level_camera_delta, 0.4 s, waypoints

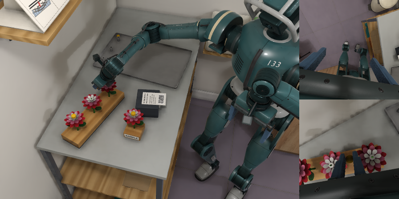R -243 1020 959, -48 83 30, 53 -1 85, 19. L 307 797 561, 0 100 0, -69 0 73, 110. Base. Camera 1197, 0 76 65, 100 0 0

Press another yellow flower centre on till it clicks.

R491504442500500500481 L500500500 B500500500
